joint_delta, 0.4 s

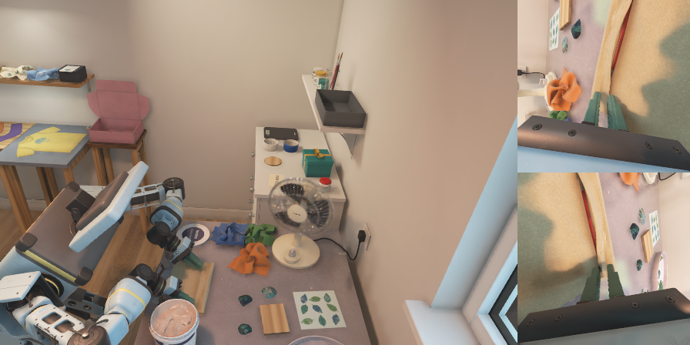R joints 148 37 -103 130 -133 77 9, 571 -103 30, 75 11 -65, 65 0 76, 14. L joints 133 34 -88 127 -136 87 1, 574 81 29, 75 -11 -65, -66 1 -76, 14. Torso joints 164. Base. Camera 786 -988 1129, 0 86 -52, 100 3 6

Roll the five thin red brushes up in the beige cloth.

R525500526496597488478500 L520499531499589503489500 T501 B500500500
